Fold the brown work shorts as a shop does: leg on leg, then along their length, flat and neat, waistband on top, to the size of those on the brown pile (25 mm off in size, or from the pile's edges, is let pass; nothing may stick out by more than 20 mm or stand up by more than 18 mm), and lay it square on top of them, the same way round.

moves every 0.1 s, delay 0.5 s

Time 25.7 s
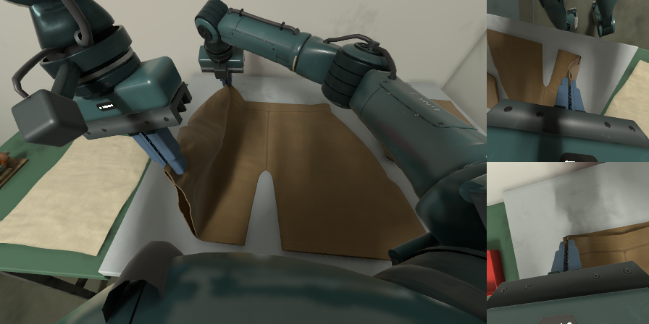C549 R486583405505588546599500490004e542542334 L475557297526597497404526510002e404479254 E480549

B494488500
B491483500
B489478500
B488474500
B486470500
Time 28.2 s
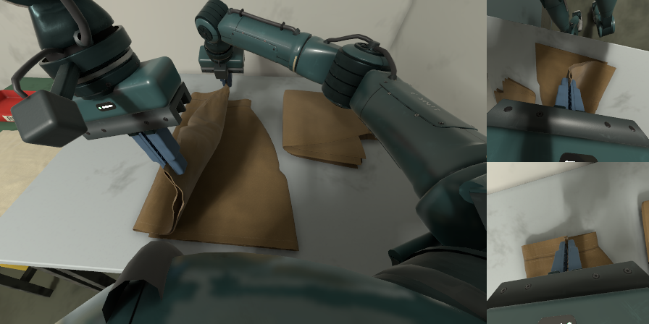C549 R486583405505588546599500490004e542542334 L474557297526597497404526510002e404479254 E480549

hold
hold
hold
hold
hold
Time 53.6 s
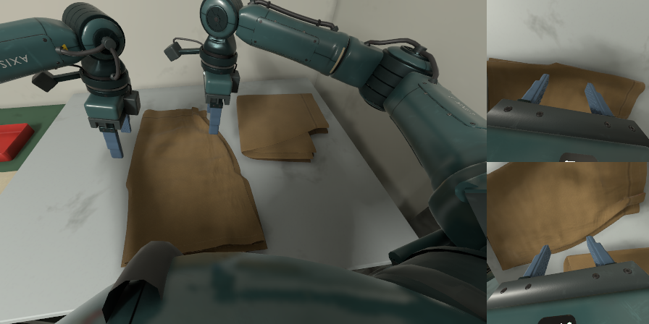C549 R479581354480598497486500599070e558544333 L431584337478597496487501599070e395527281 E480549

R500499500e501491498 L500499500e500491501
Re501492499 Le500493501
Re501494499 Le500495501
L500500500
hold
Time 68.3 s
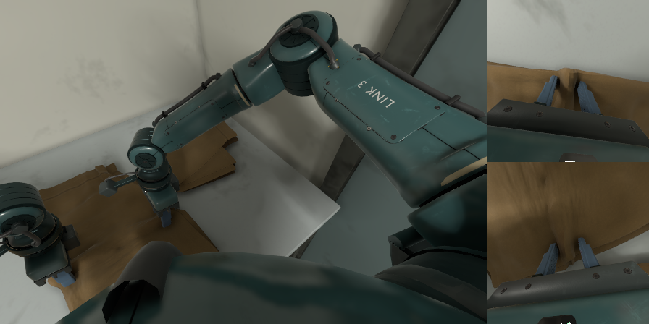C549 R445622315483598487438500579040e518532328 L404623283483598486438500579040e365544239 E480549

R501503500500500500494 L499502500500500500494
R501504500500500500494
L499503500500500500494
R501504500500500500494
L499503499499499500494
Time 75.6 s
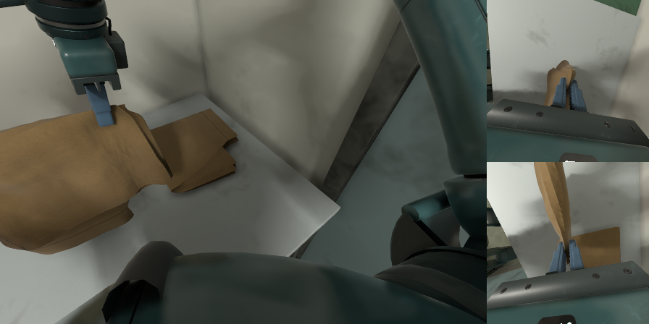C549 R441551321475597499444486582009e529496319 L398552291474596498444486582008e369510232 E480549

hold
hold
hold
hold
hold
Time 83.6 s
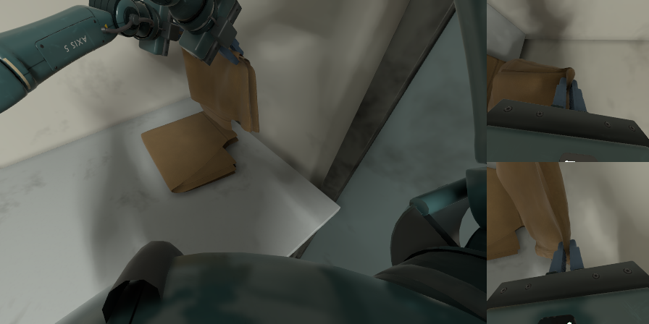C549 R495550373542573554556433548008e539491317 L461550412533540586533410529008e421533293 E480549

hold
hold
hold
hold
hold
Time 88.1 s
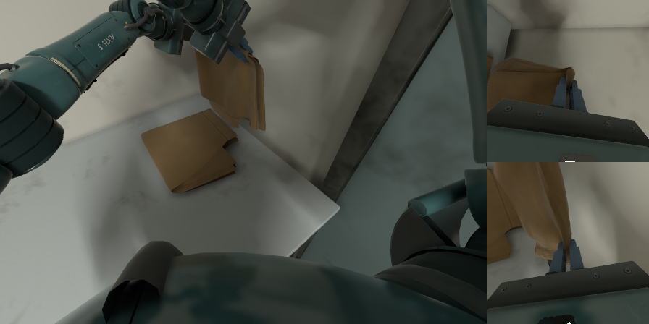C549 R499551375545572553557431545008e539490317 L467551416536536586532409525008e432536295 E480549

hold
hold
hold
hold
hold
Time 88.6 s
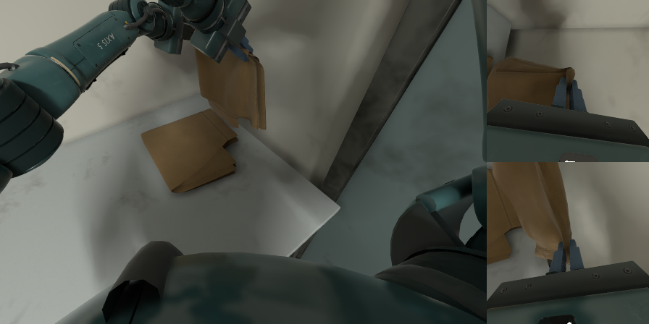C549 R499550375545572553557431545008e535485312 L467551416536536586532409525008e433536295 E480549

hold
hold
hold
R501499500501501499500 L501499501501499500500
R502499501501502498500e500504504 L503499502502498500500
R503499502501502498500e501506506 L505499503502498500500
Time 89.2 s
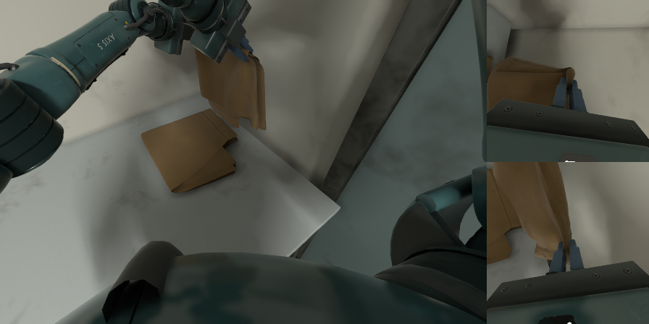C549 R499550375545572553557431545008e535485312 L467551416536536586532409525008e433536295 E480549

R504500502501502498500e502506506 L505500504502498500500
R504499502501502497500e501506505 L505500504502497500500
R504499502501502497500e500506505 L504500503502497500500
R503500502501502498500e501506505 L504500503502498499500
R503500502501502498500e501506505 L504499503502498499500
Re501506505 L504500503502498500500
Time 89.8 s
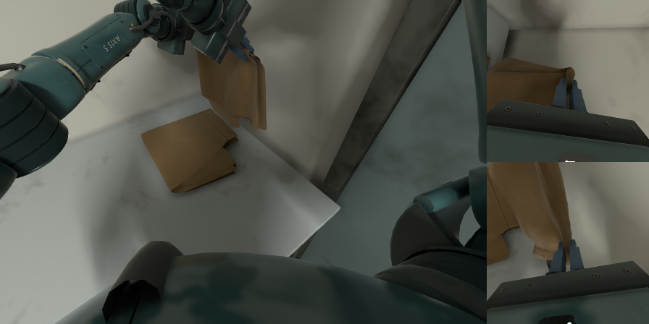C549 R500550376548570553556429543008e536487314 L468551417534534587532408524008e435536295 E480549

R502500501 L502500502
R501502500501500499500e502505504 L500502501501499500500
R500504499e502507505 L500504501
R500506499 L500506501
R501507500 L500508500
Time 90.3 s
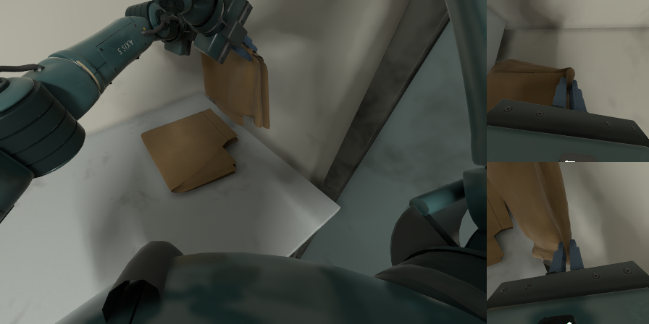C549 R501550377552567552555427540008e536491317 L471551419531532590530407522008e440536295 E480549

R500509500 L499509500
R499511499e501509507 L499510500
R500511499e503510508 L500510500
R501510500e503509507 L500511500
R500509499 L500510500
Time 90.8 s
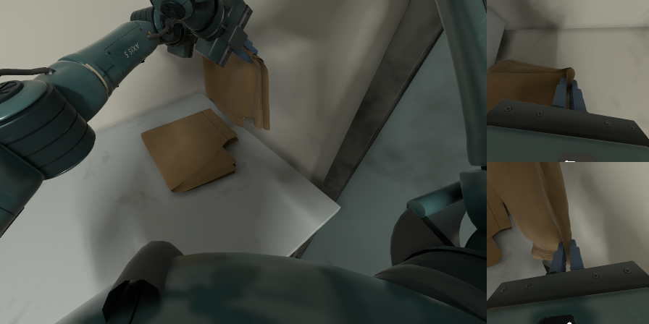C549 R502553378553567553554426540008e537493319 L471553419530531590530407522008e441538295 E480549

R500507499 L500507500
R500504499 L500504500
hold
hold
hold
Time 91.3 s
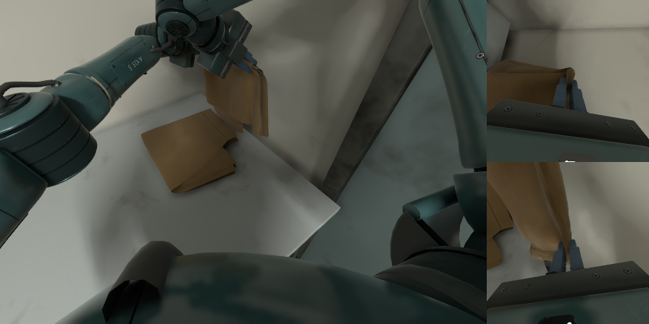C549 R502559378553567552554426540008e538498322 L471559419530531590530407522008e440541295 E480549

hold
hold
hold
hold
hold
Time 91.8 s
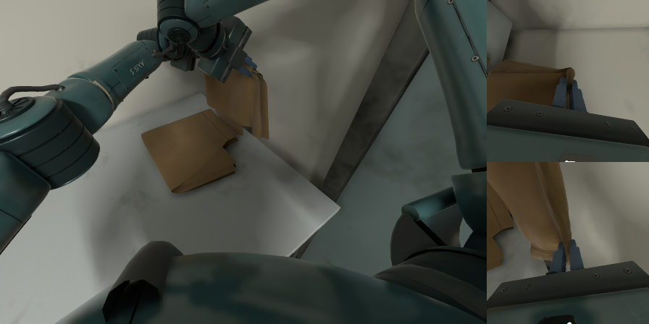C549 R502560377553567552554426540008e538498322 L471561419530531590530407522008e440541295 E480549

hold
hold
R498500499 L498500499500501500500
R496502497500501500500 L496501498
R495503496 L495503498499502501500
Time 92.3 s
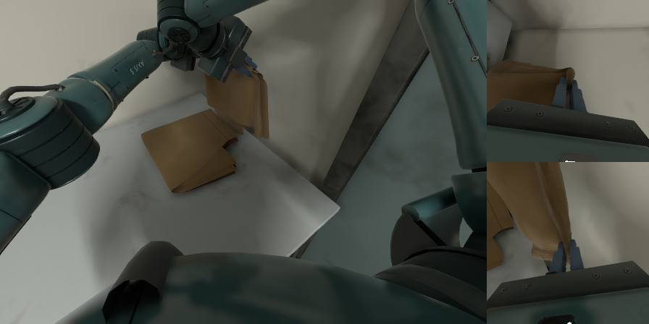C549 R502560377553567552554426540008e538498322 L471560419530531590530407522008e440541295 E480549

R494503496 L495504497499503501500
R495504496 L496504497499503501500
R494505496500501500500 L494505497499502501500
R494506495 L495506497498502501500
R494507496 L495507497498503501500
R495507496 L495507497499503500500
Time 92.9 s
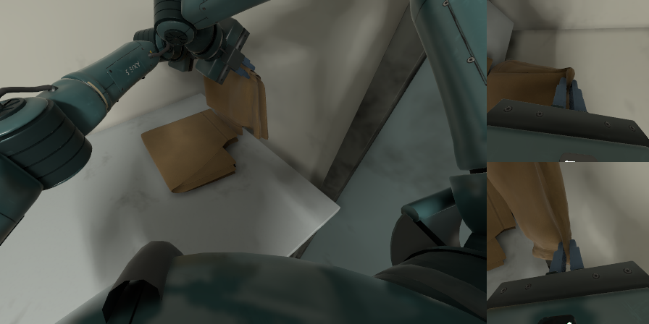C549 R500561376553567552554426539008e536499322 L469561418532533589531408523008e437542295 E480549

R495507497500501500500 L496508497499502500500
R495508497 L497508498499502501500
R496509498 L497508498499502501500
R497509498 L498509498499502501500
R498509498 L497510499
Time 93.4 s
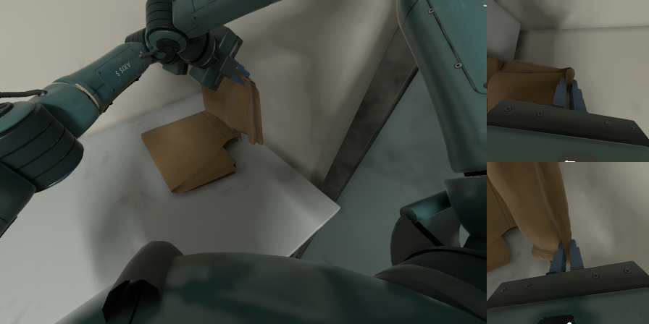C549 R497564375554567551555426539008e533501323 L467565417536536586534409524008e434544295 E480549

R498509498 L499509499499501500500
R498508499 L499508499499501501500
R499507499 L499507499
R499505499 L499506499
R499503500
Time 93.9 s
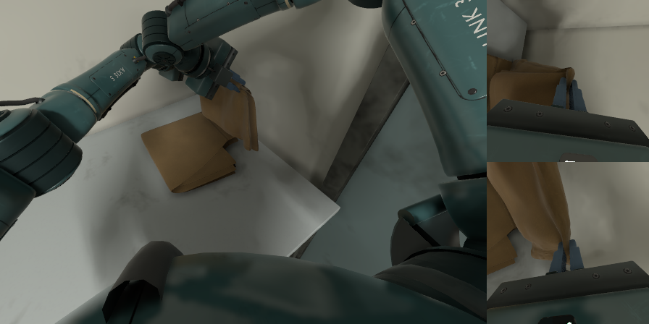C549 R495569373554567551555426539008e531504324 L465570415539539584536410525008e434546295 E480549

L500501500
hold
hold
hold
hold
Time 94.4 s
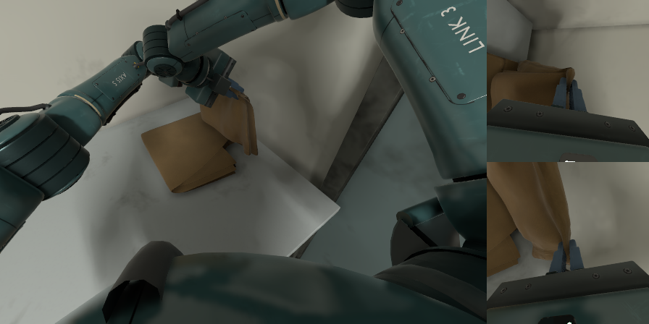C549 R494573373554567551555426539008e529506325 L464573415539540583537411526008e434547295 E480549

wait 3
R499501498500501500500 L498501499499501500500
R497503497e495500498 L497502498499502500500
R495504497e493501498 L496503498499502500500
R494504497e493501498 L494504497499502500500
R493504496500501501500e495502499 L494504497499502500500
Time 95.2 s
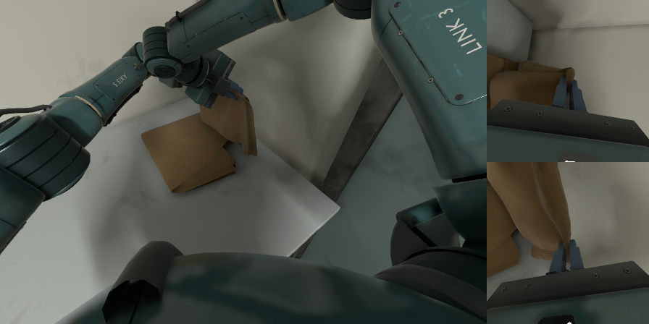C549 R494573373554567551555426539008e529506325 L464573415539540583537411526008e435547295 E480549

R492503495 L493504496499502501500
R492503494499500501500 L492503495499502501500
R491503493499500501500 L491502494499502501500
R490502493500500501500 L490502493499502501500
R489502492500500501500 L489501493498502501500
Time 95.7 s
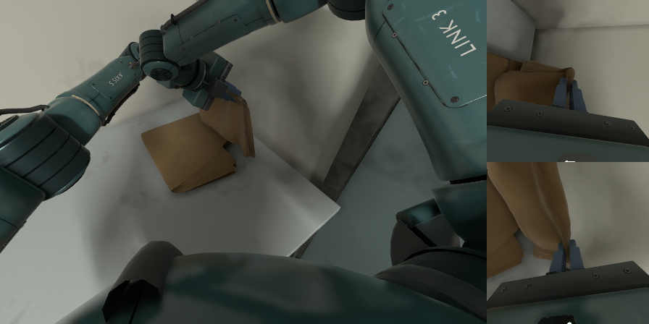C549 R492575372554567550556426538008e526506324 L462575414541542581538411526008e434547295 E480549

R489502492500500502500 L489501492498502501500
R489502492 L490501492498502501500
R489502492500500502500 L489502492498502501500
R489502493 L489503493498502501500
R490503494500499501500 L490504493498502501500
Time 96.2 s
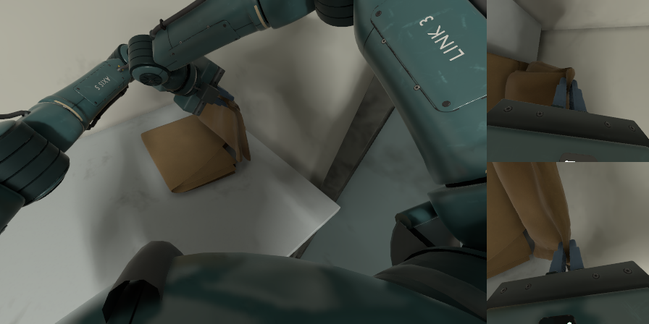C549 R487576368553569549557428539008e523508323 L458577411543545578541413527008e425549293 E480549

R491504493500499502500 L491504493499502501500
R491505493 L491504494499501501500
R492506494499499502500 L492505494498501501500
R493506495e495501498 L492506495498501502500
R494505495500500502500e495500498 L493506495
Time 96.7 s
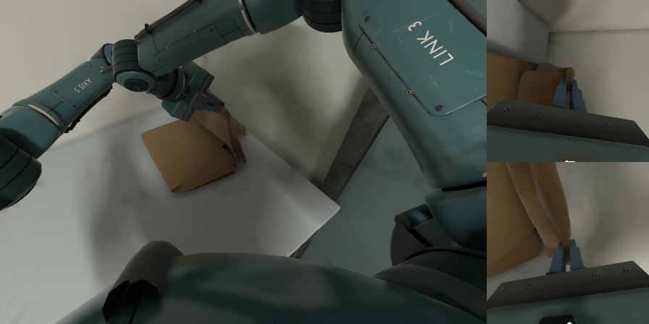C549 R481577365551571549559430539008e520509323 L452578407545549575543415529007e417549291 E480549

R494504496 L494505495499501501500
R494505496500499501500 L494505496498501501500
R495505497500499501500 L495504497
R496504497 L496503498499501501500
R498502498500500501500 L498502498
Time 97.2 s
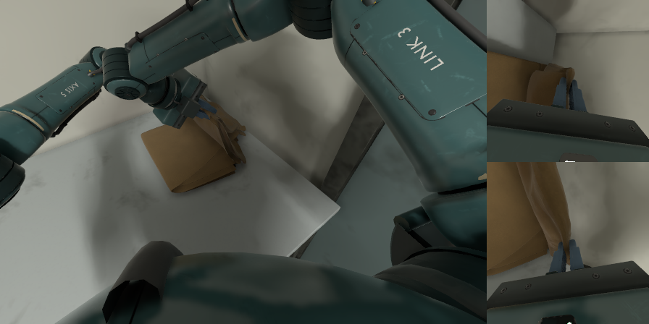C549 R477580361548573549561432541008e517510322 L447581404546552572546417531007e413550289 E480549

hold
L500500500
hold
hold
hold
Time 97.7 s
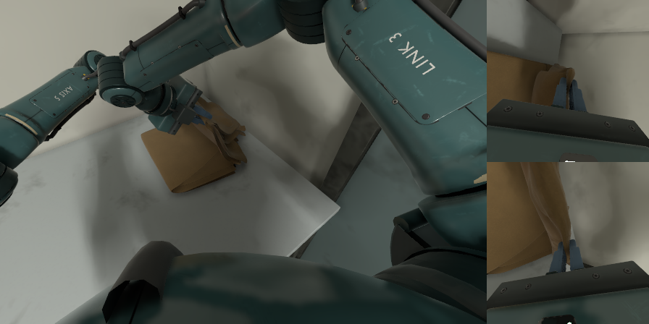C549 R474583360546574550562433541008e516512322 L445583402546554570547418532007e412551289 E480549

R498502498 L498502499
R495504497500500501500 L496504497499501501500
R493506496 L493506496
R493506495499499502500 L493506495499501500500
R493507494499499502500 L493507495499501500500
R493508494499500502500 L492508495498502501500
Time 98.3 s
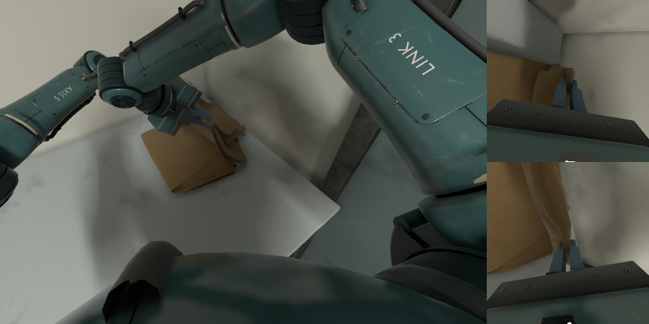C549 R473583359546574550562434542008e516512322 L444584402546555570548418532007e411551289 E480549

R492509494500500502500 L492509494
R491510494500500502500 L491509494498501501500
R490510494499499503500 L490510493498501502500
R490510493499499503500 L490511493
R491511493499500503500 L491512493498501501500
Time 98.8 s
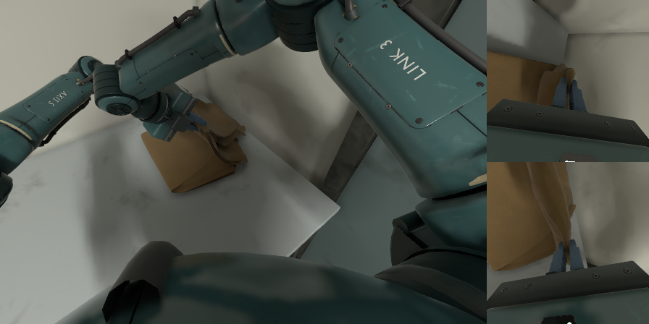C549 R470587357543576549564436543008e514514322 L440588400547557567550420533007e409553288 E480549

R490512493499500502500e492506497 L490512493498502501500
R490512493499499502500e492506497 L489512493498501502500
R490513492499499503500e493507498 L490513493498501502500
R490513493499500503500 L491512493498501502500
R490513493499500503500e496513501 L490513493498501501500
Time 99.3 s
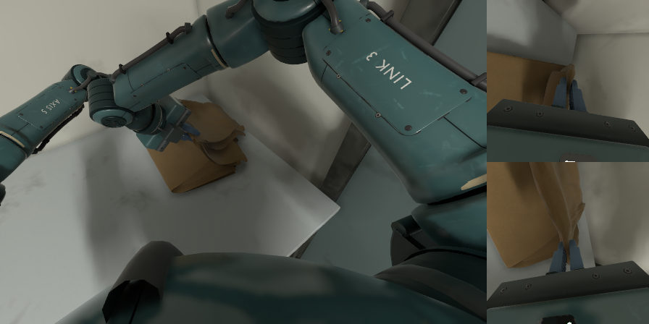C549 R465592354539578548566439544008e511518322 L436593396547560565551422535007e406555286 E480549

R490513492499499503500e499516503 L490513493498501501500
R491513493500499503500 L490513494498501502500
R491513494500499503500 L491513494498501502500
R491512494499500502500 L491512494498500502500
R492512494499500502500 L491512494498500502500
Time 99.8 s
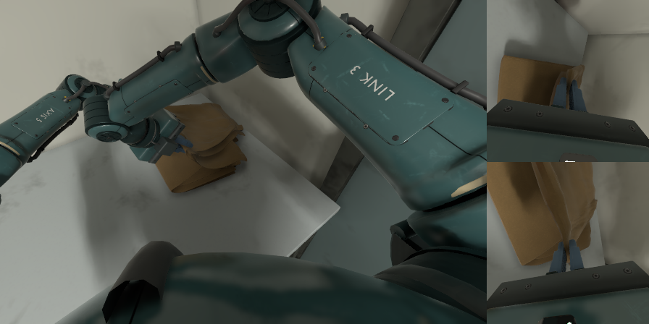C549 R460599350536581547568443546008e507523321 L431600393547563562554424536007e404557284 E480549

R492512494499499502500 L492512495
R492511495499499502500 L493512495499501501500
R493510495499500502500e498512500 L493511495499501502500
R494510495500500502500e500514501 L494509495498500502500
R494509496500500502500e499512500 L494509496
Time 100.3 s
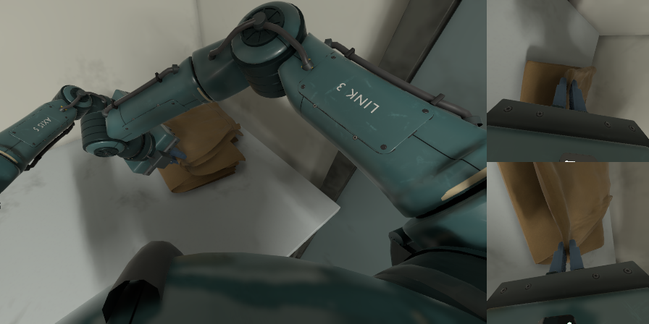C549 R455606347532583547570447547008e505529320 L426607390545567559557427538007e403559283 E480549

R495508496 L495508497499500501500
R496506497499500502500 L495507497499500501500
R497504498
hold
hold
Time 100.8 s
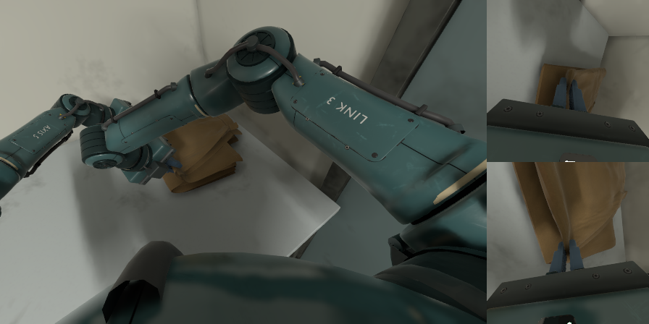C549 R451612345529584546572449548008e503535320 L422612387544569557559430540007e403561282 E480549

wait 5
R500500500500500500500
hold
hold
hold
hold
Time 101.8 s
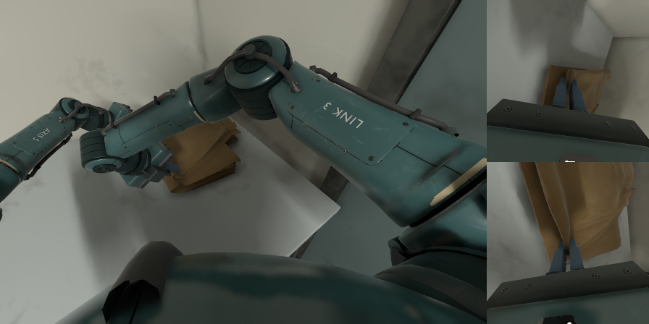C549 R450613344528585546572450548008e503536320 L421614387544570557559430540007e403561282 E480549

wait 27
R499500499501500500500 L499501499
R498500498501500499500 L498501499501500499500
R498501498501499499500 L498501499502500498500
R498501499501499498500 L498500499502500497500
R498500499502500498500 L498500498502500497500
R497500498502500498500e495506497 L497501498502500497500
R497501497502500498500e497510497 L497501498502500497500
R497501498502500498500e497509497 L497501498502500498500
R497500498502500499500 L497501498502500498500
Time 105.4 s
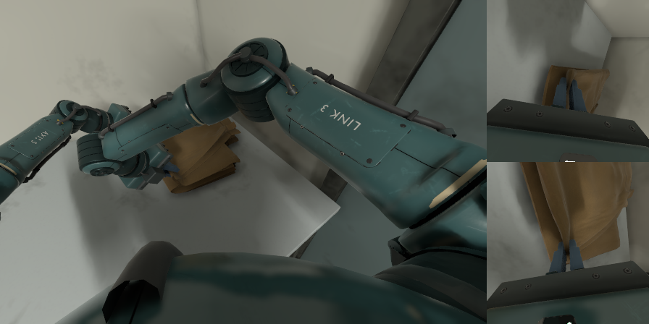C549 R450613343529583547571448548008e501536318 L421614386546567558557428539007e402563281 E480549

R497500498502500499500 L497501499502501497500
L498501499
R499501499501500499500 L499501499501500498500
hold
hold
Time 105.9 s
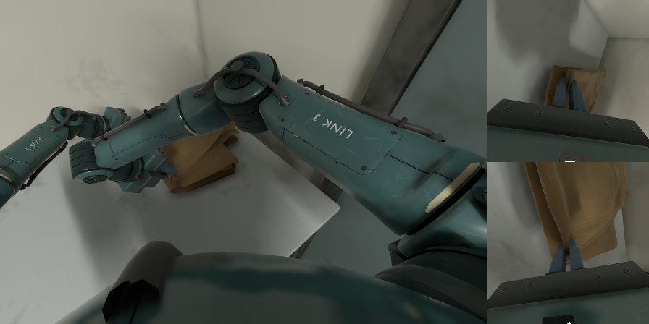C549 R448614343532580550569444546008e499540317 L419614385549563561553423536007e400565278 E480549

R499500500500500500500
hold
hold
hold
R500500499500500500521 L500500500500500500520
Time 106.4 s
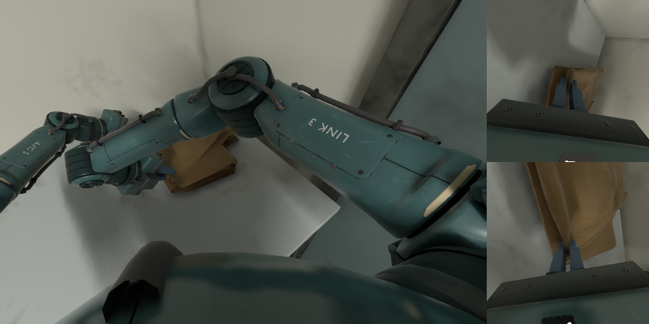C549 R448614342533579552568442545008e498540316 L419615385551560561551421535007e400566278 E480549

R500499499 L500499500
L500498500
R500498501 L500498500
R500498501 L500498500
R499497500 L499498499
R498498499 L498498499
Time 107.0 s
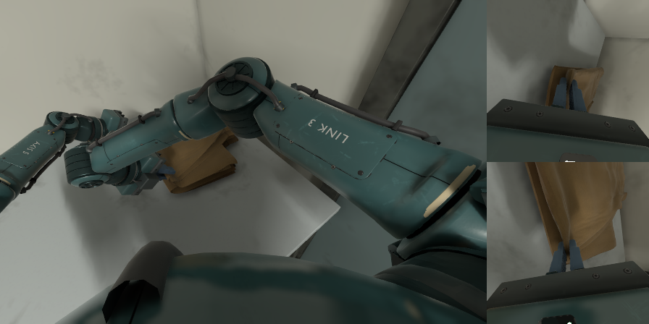C549 R448614342534579552567441545016e497541315 L419615385551560561551421535017e400566278 E480549

R497498498499499501500 L497498498500500501500
R496498497498499503500 L496498497
R494498496498500504500 L493498495499500502500
R492499494498500505500 L492498494498499503500
R490499493497499507500 L490498494498499503500
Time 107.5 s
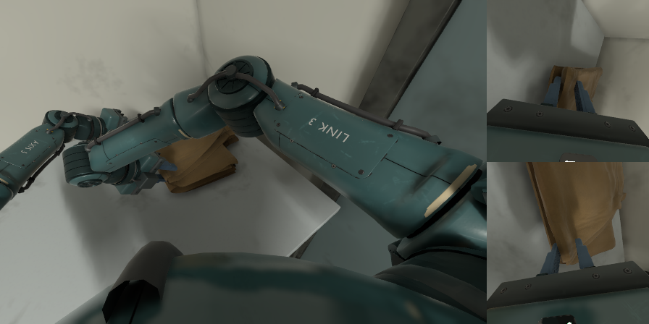C549 R447613342534579552568442545029e497540315 L418613385551560561551421535027e399566278 E480549

R489498493496499507500 L489498493498500503500
R489498493496499507500 L489497493498500504500
R489498492496499508500 L489497493498499505500
R491497493496500507500 L491497493497499505500
R494496495496500506500 L493496494497500504500
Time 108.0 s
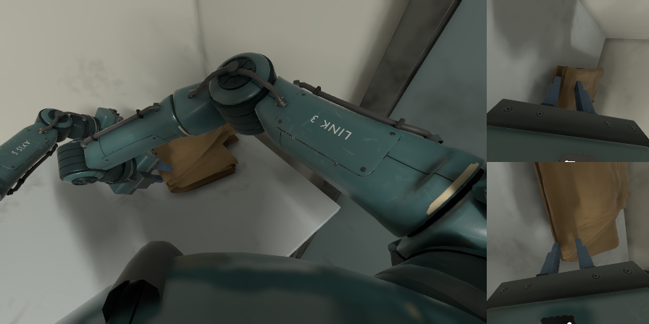C549 R444612339526583549572449548029e499539316 L415613382548563561554424537027e395565275 E480549

R495495495497500505500 L495495495497500504500
R496493495497500505500 L496492495497500504500
R497491495497500504500 L497490495497501504500
R497488496497500504500 L496489495497500504500
R497487495497500504500e504490503 L497486495497500505500
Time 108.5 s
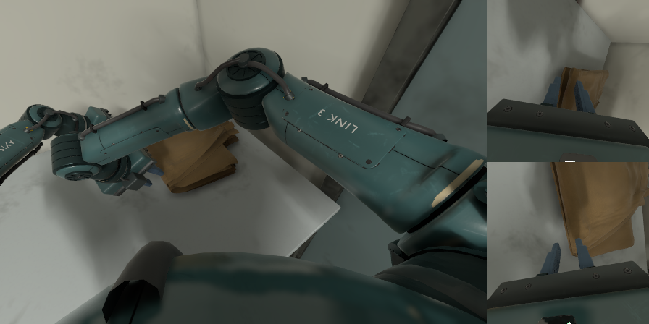C549 R439610336516589544577461551029e501538318 L410611379543569558559430540027e390561272 E480549

R498485495497500504500 L497485495497500505500
R498484495497500503500 L498482496497500504500
R499483495497500503500 L499482495496500504500
R499481496497500503500 L500480495496500505500
R500480496498500502500 L500480496497500505500
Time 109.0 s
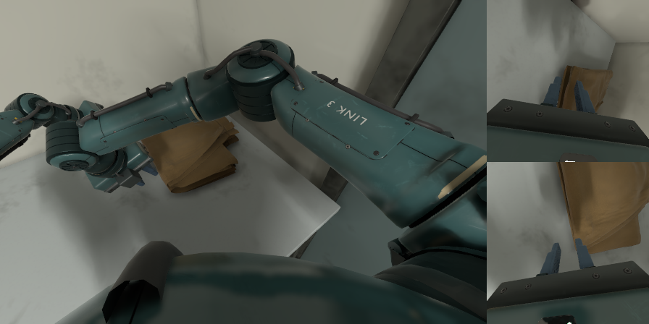C549 R437605334508592539579471553029e504535320 L408606376537575554564437543027e387556271 E480549

R500480495498500502500 L500479496497500505500
R500480496498500502500 L499480496496500505500
R501480497498501502500 L501479496497500504500
R501480497497500502500 L502479497497500504500
R502480497498500501500e505488501 L501480497497500504500
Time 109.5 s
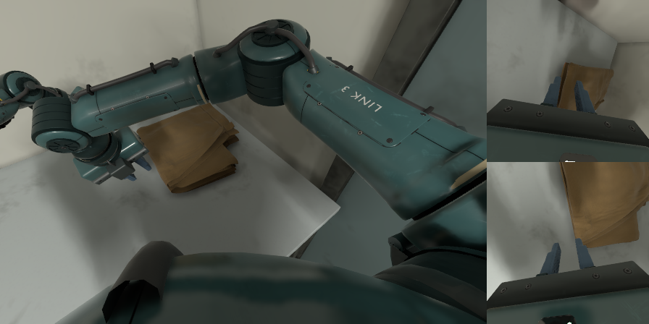C549 R436596331502594534581479554029e507530322 L407597374530581550570446547027e385548271 E480549

R502481497498500501500e504487500 L502481497497500504500
R502483497 L502483497497500503500
R502484498 L502483498498500503500
R502485498499501500500 L503485498498500503500
R502487498498501501500 L503486498498500503500
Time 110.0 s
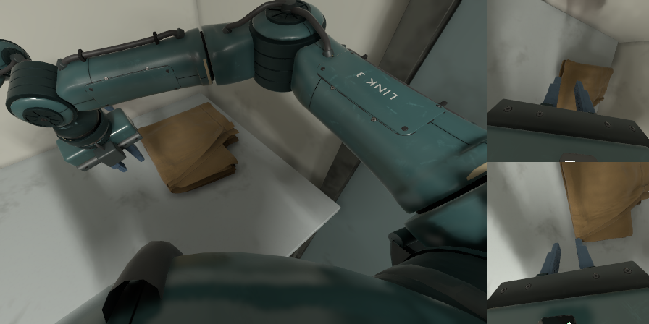C549 R436585329498595530582484555029e511525323 L407586372523586545574454550027e385541273 E480549

R501492499 L501492499
R500497500500500500500
hold
hold
R500499498500500500540 L499499496500500500540
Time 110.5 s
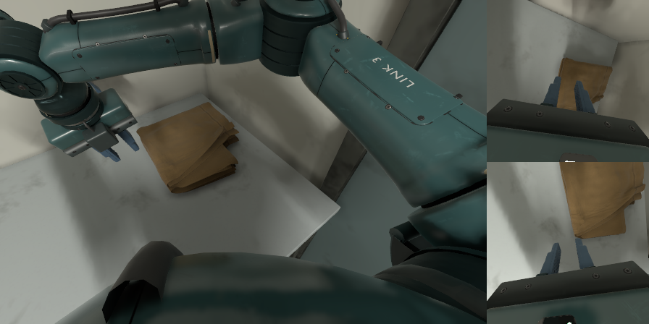C549 R437576328498596528582486555029e512521323 L408577370518589541576461552027e386535274 E480549

R500499495499500501540 L497498492500500500540
R499498492499500501540 L494497490500500500540
R499497491499500501540 L494497488500500499540
R499497490499500502540 L493496487500500499540
R499497489499500502540 L493496485501500499540e487496484
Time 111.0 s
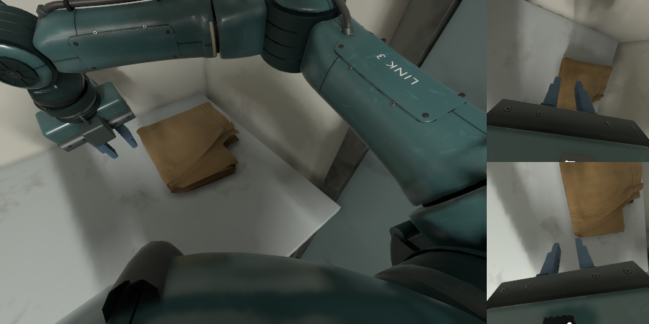C549 R437575327497596528582487555035e512520323 L408575370517590541577462552028e386535273 E480549

R498496488499500502538 L492496484501500500540
R498496487 L491496483500500500537
R499496487499500501500 L491495483500501499500
R499496487498500502500 L491495483
R499496487498500502500 L491496482500500499500
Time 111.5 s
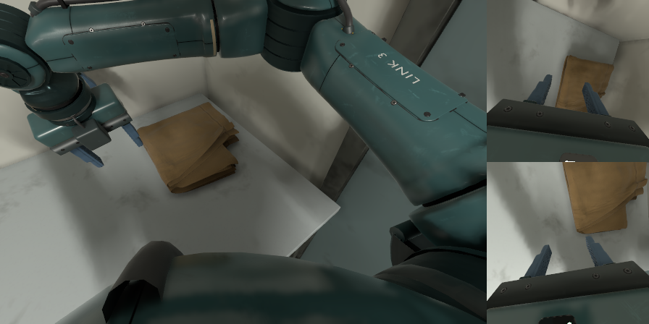C549 R437573323495596526583490555076e513520323 L405574364518590541576461552069e380534267 E480549

R498496487498500502500 L491496482
R498496487499500502500 L491496482501500499500
R499496487499500502500 L492495482
R499496488499500502500e498495498 L492496483
R499497489499500502500 L492496485
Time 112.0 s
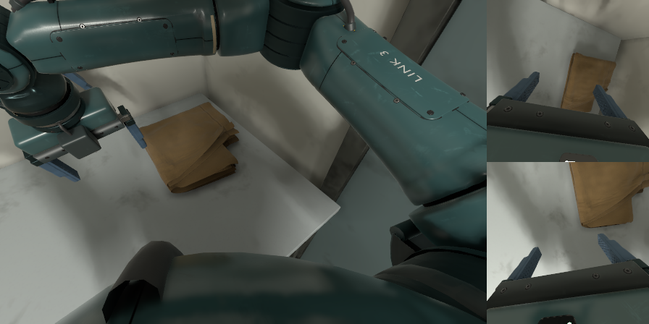C549 R436571315492597523583494555109e512519323 L400571354519589542576460551110e374533258 E480549

R499498489 L493497487500500499500
R498498490499500501500 L494497488
R499497492499500501500 L495497489
R499498494499499501500 L496498491
R500499497 L497499495
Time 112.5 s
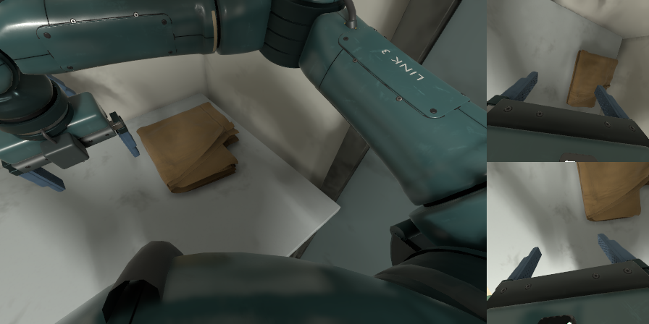C549 R435569309488597522583497555109e512518322 L396569346520588543576459551110e369533249 E480549

hold
R500500500 L500500500
hold
hold
hold
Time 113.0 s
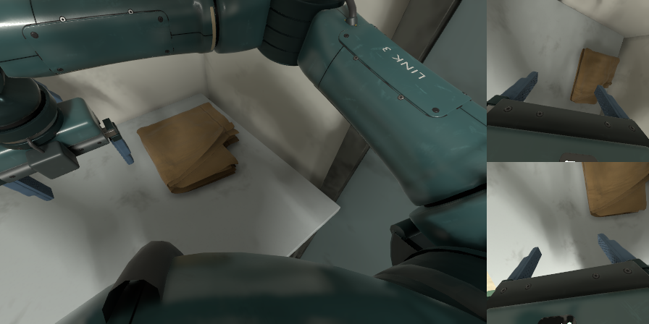C549 R434568305486597520583500556109e511518322 L393568340520588543575458551110e367534244 E480549

hold
hold
hold
hold
hold
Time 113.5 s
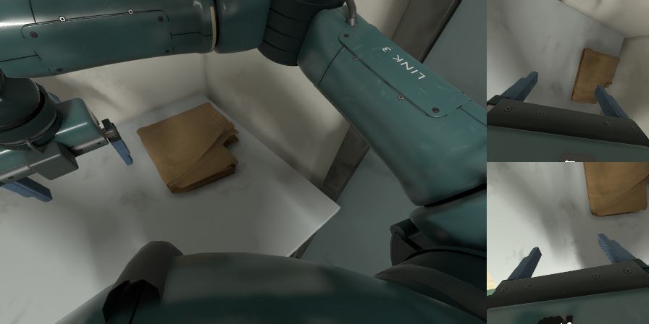C549 R435568305486597520583500556109e511518322 L392568340520588543575458551110e367534244 E480549

hold
hold
hold
hold
hold
